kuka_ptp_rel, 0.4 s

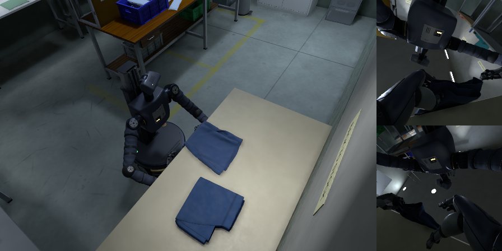R joints 67 55 -100 80 -150 -106 150, 466 -201 659, 33 76 55, -92 13 38, 88, tips 15 -4 124, 21 97 127, 4 100 125, -12 100 122, -28 100 104. L joints 33 18 -29 82 -20 88 9, 467 29 692, 18 -82 54, 95 0 -31, 0, tips 15 -45 121, 19 -61 126, 3 -59 126, -13 -53 122, -27 -54 109. Torso joints 268. Base. Camera 1153 -858 2147, -42 48 -77, 80 59 -7

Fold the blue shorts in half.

R: PTP_REL {A1 -0.76, A2 -7.50, A3 0.89, A4 -9.92, A5 -0.98, A6 -5.74, A7 0.27}
R: GRIP(79.1)
R: SET_thumb({thumb_x 0.2, thumb_y 0.2, thumb_z 0.0})
R: SET_index({index_x 0.7, index_y -7.0, index_z -0.1})
R: SET_middle({middle_x 0.2, middle_y -6.2, middle_z 0.0})
R: SET_ring({ring_x 0.1, ring_y -4.5, ring_z 0.0})
R: SET_little({little_x 0.1, little_y -5.6, little_z 3.1})
L: PTP_REL {A1 -0.01, A2 0.01, A3 0.00, A4 0.06, A5 0.00, A6 -0.03, A7 0.01}
L: GRIP(0.0)
